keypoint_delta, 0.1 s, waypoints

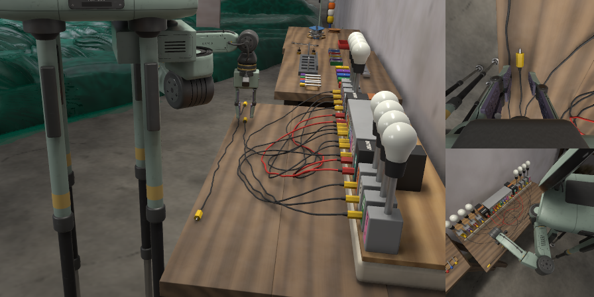R 90 542 1710, 0 100 0, 100 0 -8, 33. Base. Camera 588, 1 37 93, 100 -2 0

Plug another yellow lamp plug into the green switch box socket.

R501500500510499498488499500 B500500500
